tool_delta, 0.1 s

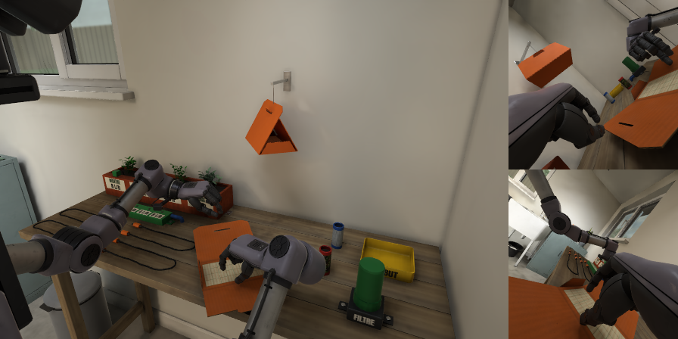R -72 501 612, -46 82 34, -66 -57 49, 24, tips 11 13 126, 22 59 125, 5 44 74, -11 40 66, -27 37 59. L -129 474 862, 67 75 0, -72 65 24, 0, tips 21 -38 123, 22 -59 125, 5 -44 75, -11 -40 66, -27 -37 59. Base. Camera 549, -1 36 93, 100 2 0

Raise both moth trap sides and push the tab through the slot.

R508470469496492510482t504519498i500500500m500500500r500500500l500500500 L496494512501497495503t494504501i500500500m500500500r500500500l500500500 B500500500
